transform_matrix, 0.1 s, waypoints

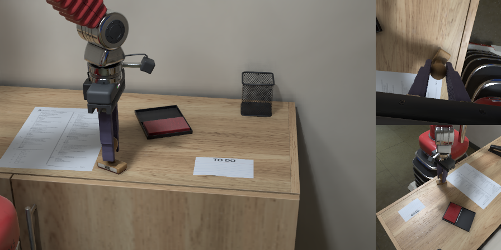R 302 353 44, 0 0 -100, 0 -100 0, 30. Camera 607 -764 706, -11 88 -46, 99 13 0
matrix: 1.000 -0.001 0.002 0.302 -0.001 -1.000 0.004 0.353 0.002 -0.004 -1.000 0.044; gripper: 0.030

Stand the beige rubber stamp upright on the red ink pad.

matrix: 1.000 0.000 0.000 0.304 0.000 -1.000 0.000 0.353 0.000 0.000 -1.000 0.052; gripper: 0.000
